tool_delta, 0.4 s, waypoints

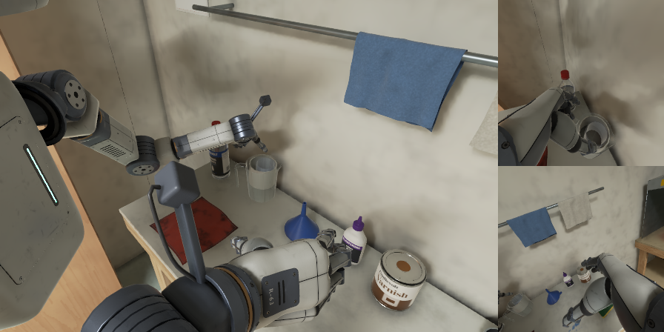R 37 303 251, 2 59 80, 100 -3 0, 96, tips 15 -12 123, 21 106 124, 4 106 125, -13 107 122, -28 104 102. L 5 523 842, 46 80 39, 64 1 -77, 56, tips 15 1 124, 15 -95 126, 6 -44 73, -10 -40 64, -22 -40 57. Camera 1659, -1 59 81, 100 2 0

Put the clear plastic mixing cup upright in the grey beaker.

R500500500 L456508448500500500499t500501500i500500500m500500500r500500502l500500501
